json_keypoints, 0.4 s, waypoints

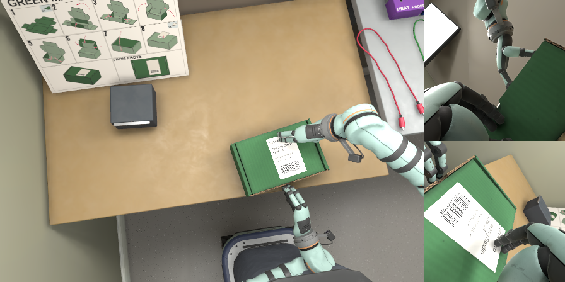R 515 -52 912, 18 -6 -98, 7 100 -5, 81, tips 13 -11 103, 18 89 104, 3 91 105. L 374 -2 869, 84 27 -48, -48 -6 -88, 20, tips 13 -23 104, 18 -55 106, 3 -56 105. Base. Camera 358 208 1810, 20 -3 -98, -14 -99 0
{"right": {"points": [494.1, -44.6, 1029.9, 512.0, -102.3, 914.7, 518.7, -2.1, 909.4], "thumb": [12.7, -10.6, 103.2], "index": [17.8, 89.1, 104.0], "middle": [2.7, 90.7, 104.8]}, "left": {"points": [273.2, -33.9, 925.6, 364.1, -3.2, 850.8, 383.5, -0.7, 886.2], "thumb": [13.0, -22.7, 104.3], "index": [17.6, -55.5, 105.7], "middle": [3.2, -56.0, 105.2]}, "base": [0.0, 0.0, 0.000]}

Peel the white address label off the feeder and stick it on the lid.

{"right": {"points": [489.6, -47.1, 1027.0, 508.9, -106.5, 912.9, 510.8, -6.4, 905.3], "thumb": [12.7, -10.0, 103.5], "index": [17.8, 88.5, 104.1], "middle": [3.3, 86.3, 105.7]}, "left": {"points": [287.9, -31.5, 925.0, 378.9, -0.7, 850.2, 398.2, 1.7, 885.8], "thumb": [12.5, -22.0, 104.9], "index": [17.5, -55.3, 105.6], "middle": [3.3, -56.1, 105.2]}, "base": [0.2, 0.0, 0.000]}
